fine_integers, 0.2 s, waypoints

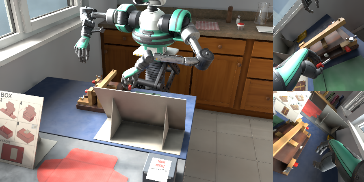R 459 -248 967, 0 0 -100, 98 21 0, 30, tips 15 24 125, 24 70 126, 6 69 125, -10 40 66, -21 39 60. L 474 87 870, 0 0 -100, -39 92 0, 14, tips 15 -32 124, 23 -62 125, 6 -62 125, -10 -42 56, -22 -42 51. Base. Camera 1609 800 1542, -76 -45 -46, -51 86 0
45924,-24800,96689,19776,24386,-34,3049,1548,2391,12466,2402,6960,12568,581,6920,12533,-1008,4005,6604,-2102,3868,5979,47374,8710,87049,6298,-30739,0,1436,1535,-3235,12395,2349,-6184,12523,605,-6159,12477,-963,-4213,5622,-2184,-4169,5097,0,0,0

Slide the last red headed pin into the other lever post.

45929,-24805,96682,19775,24389,-31,3061,1565,2392,12468,2415,6997,12574,578,6841,12526,-1017,4021,6519,-2067,3859,5984,50254,7766,87913,11437,-29290,-76,8,1741,-5202,11697,2247,-5120,12130,557,-5201,12084,-972,-4229,5611,-2119,-4084,5153,-2,7,0
